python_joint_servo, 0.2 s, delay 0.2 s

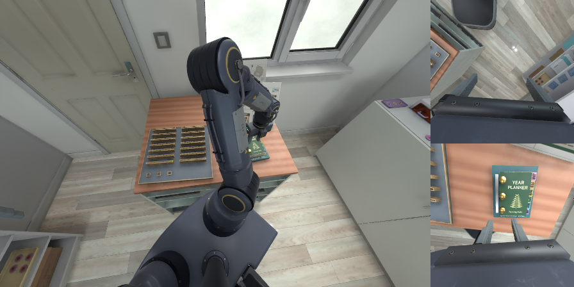R joints -17 29 -102 121 35 49 105, 173 -487 168, 0 0 -100, -44 -90 0, 41. L joints 3 19 -9 82 -17 76 -8, 471 358 300, 0 0 -100, 0 100 0, 110. Torso joints 574. Base. Head -46 56. Camera 21 -51 756, 39 -40 -83, -72 -69 0
right.servo_j([-0.290, 0.509, -1.776, 2.119, 0.616, 0.851, 1.828])
right.gripper.move(0.041)
left.servo_j([0.060, 0.333, -0.153, 1.434, -0.304, 1.318, -0.135])
left.gripper.move(0.110)
torso.move(0.574)
base.move(0.000, 0.000, 0.000)
head.move(-0.803, 0.975)

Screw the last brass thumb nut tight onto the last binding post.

right.servo_j([-0.340, 0.522, -1.839, 2.103, 0.601, 0.899, 1.841])
left.servo_j([0.060, 0.333, -0.153, 1.433, -0.303, 1.319, -0.135])
head.move(-0.802, 0.975)
